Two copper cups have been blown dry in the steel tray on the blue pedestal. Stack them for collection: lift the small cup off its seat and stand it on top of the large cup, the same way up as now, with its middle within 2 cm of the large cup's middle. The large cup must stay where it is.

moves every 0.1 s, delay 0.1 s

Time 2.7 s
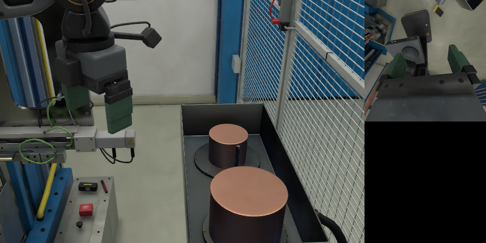C529 R469571379499600500574501432094e388539364

hold
R506502507501500499500
R516505517501499498500
R528509528502499497500
R536511535503499497500
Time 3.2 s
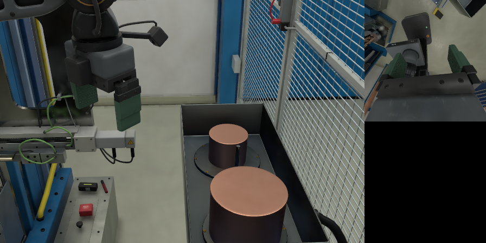C529 R474572383501600501574500433094e390539364

R539513539504498497500
R540514541504498496500
R540516541504498496500
R539517541504499496500
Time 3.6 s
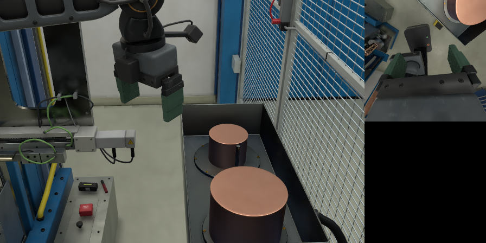C529 R490578400506600506576500435094e405540369

R539518540504499496500
R539519540505498496500
R539522539505498497500
R538524538504498497500
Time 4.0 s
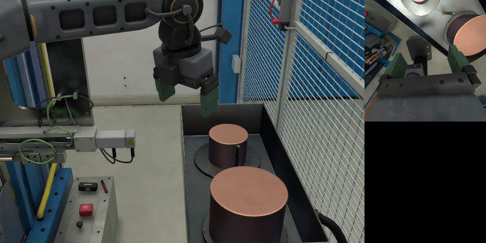C529 R506586417510599512577500437094e421545377

R536528537504498496500
R533532536504499496500
R528534529504499496500
R521535522504499497500
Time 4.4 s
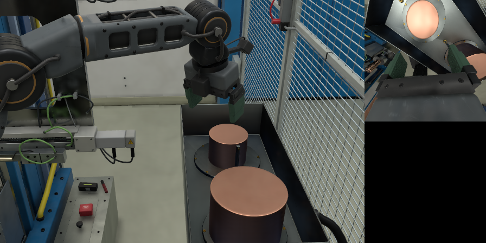C529 R520598432514598517578500438094e436555386

R513529514503499498500
R507521508
R503513503
hold
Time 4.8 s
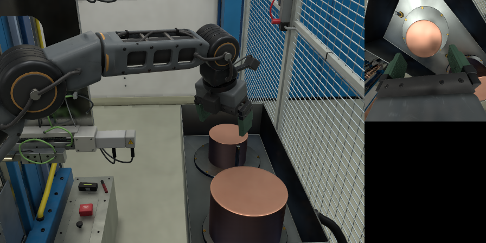C529 R525609437515597520579500439094e441561390

hold
hold
R500501500
R501506502
R501512505
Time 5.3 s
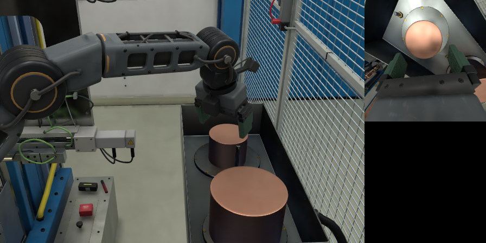C529 R525610437516597520579500439094e441561390

R502518506
R503521505
R504521504
R503520504
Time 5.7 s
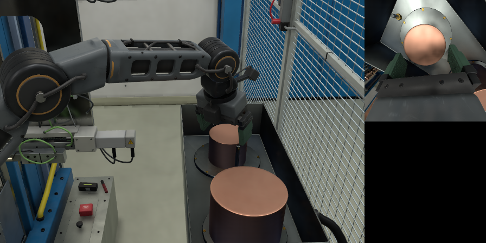C529 R526617439516597520579500439094e443563391

R502516504
R502511503
R501505501
R500502500
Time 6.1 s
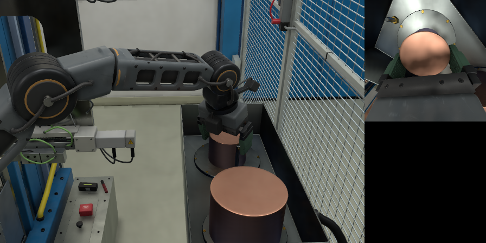C529 R527624441516597520579500439094e445566392

R500500500
R500500500500500500479
hold
hold
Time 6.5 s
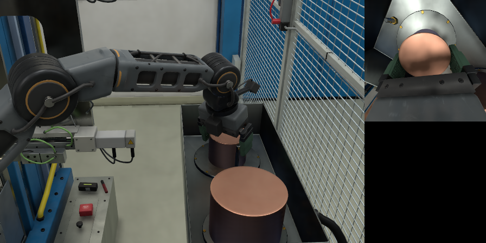C529 R528624441516597520579500439094e445566392

hold
hold
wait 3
R500488500
R500475500
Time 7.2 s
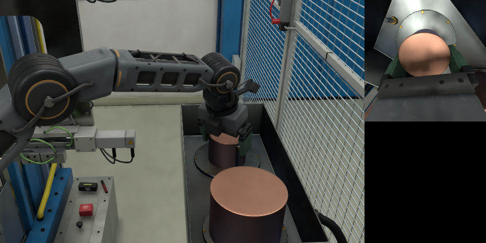C529 R527624441515597520579500439090e445566392

R500460500
R500452499
R500448498
R499450495
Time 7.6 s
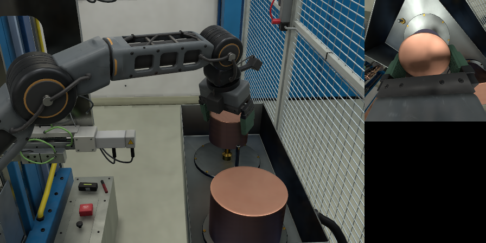C529 R527608441515597520579500439090e444565392

R499457491
R499466488
R499481491
hold
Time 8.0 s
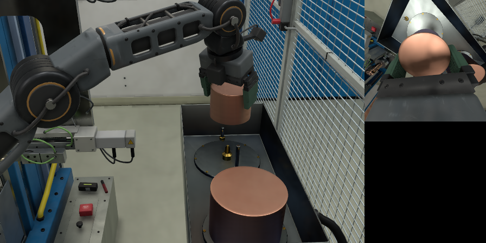C529 R527592437516597520579500439090e446566392

hold
R500499500
R500498497
R501498484
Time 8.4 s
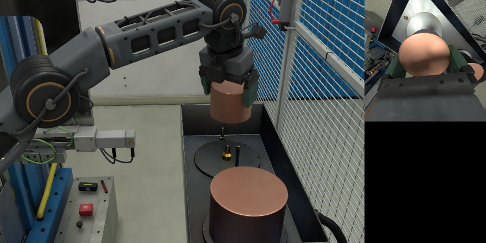C529 R527591437515597520579500439090e446566391

R501498468
R502497453
R502497446
R503498444
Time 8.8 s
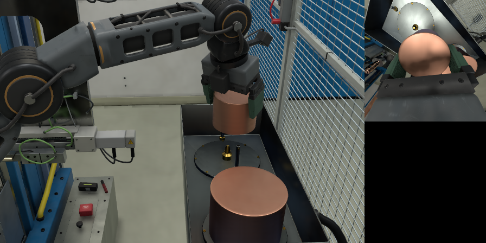C529 R528591422516597520579500439090e442560385

R503498444
R503499444
R503501446
R502505450
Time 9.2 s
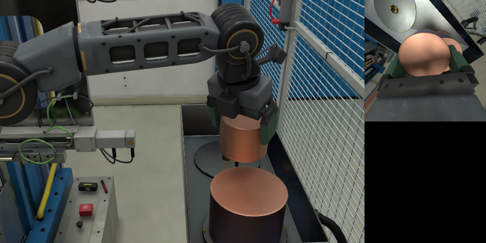C529 R529591399516597521579500439090e439555375

R502509457
R501514472
R501516487
R500513496
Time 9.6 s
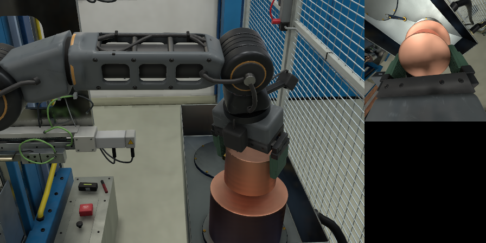C529 R530596383515597521579500439090e438553368

R499508499
R499503500
hold
hold
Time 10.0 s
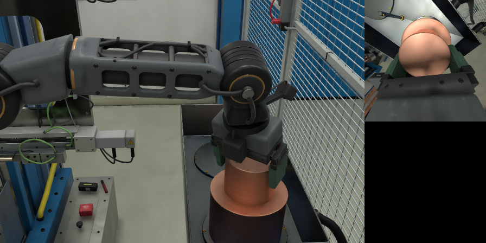C529 R530599383516597521579500439090e438553368

R500501500500500500510
hold
hold
hold
R499495499
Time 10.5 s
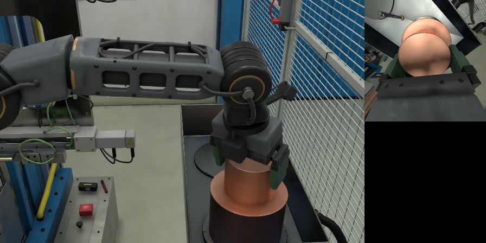C529 R530600383516597521579500439094e438553368

R498486497
R496473495
R494462492
R493458491
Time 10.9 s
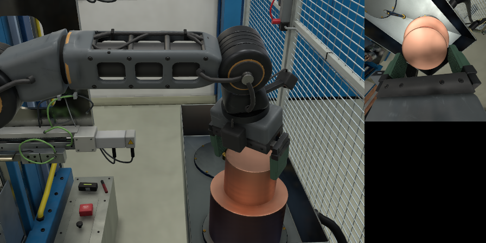C529 R529592381516597521579500439094e437553367

R493459491
R495470494500500500500
R498486497
hold
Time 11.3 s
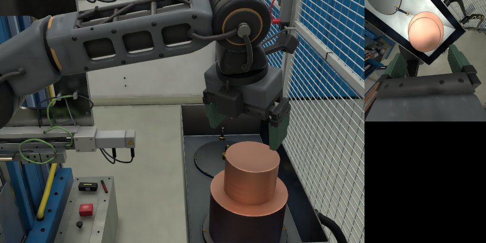C529 R526577378516597520579500439094e437553366

hold
R500500500
hold
hold
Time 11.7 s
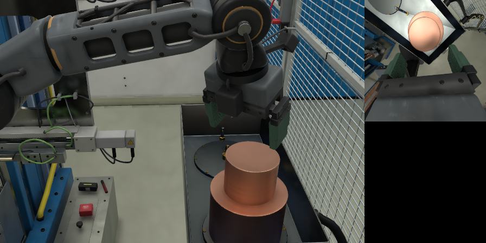C529 R526577378516597520579500439094e437553366

hold
hold
hold
hold
